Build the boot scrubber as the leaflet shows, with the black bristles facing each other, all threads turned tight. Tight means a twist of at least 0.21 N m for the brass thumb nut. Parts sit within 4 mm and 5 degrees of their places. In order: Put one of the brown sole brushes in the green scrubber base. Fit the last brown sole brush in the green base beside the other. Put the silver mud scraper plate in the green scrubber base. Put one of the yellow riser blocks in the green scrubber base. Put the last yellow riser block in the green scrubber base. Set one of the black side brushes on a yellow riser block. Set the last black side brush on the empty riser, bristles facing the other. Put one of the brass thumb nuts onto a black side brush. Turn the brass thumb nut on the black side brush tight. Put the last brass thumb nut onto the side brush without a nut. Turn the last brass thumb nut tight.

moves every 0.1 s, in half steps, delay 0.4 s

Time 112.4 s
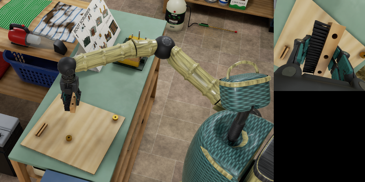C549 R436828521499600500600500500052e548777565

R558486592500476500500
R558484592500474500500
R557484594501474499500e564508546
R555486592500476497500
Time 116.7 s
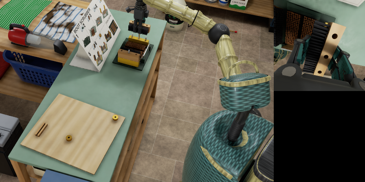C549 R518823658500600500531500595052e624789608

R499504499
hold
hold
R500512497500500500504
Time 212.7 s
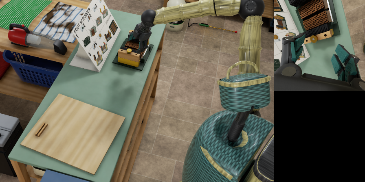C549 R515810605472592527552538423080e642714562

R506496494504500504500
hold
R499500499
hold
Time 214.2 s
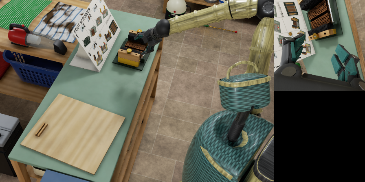C549 R521806599460582540545556430080e650706552

done
